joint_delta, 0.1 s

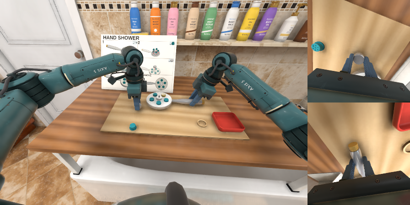R joints 73 24 -54 75 -103 95 129, 572 -99 26, 10 33 -94, -99 -7 -13, 25. L joints 90 34 -80 90 -91 99 156, 499 148 31, 1 0 -100, 99 17 1, 31. Torso joints 253. Base. Camera 115 14 354, 78 12 -61, 16 -99 0

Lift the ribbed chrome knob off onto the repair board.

R500500500499499500502475 L493501497500494493500470
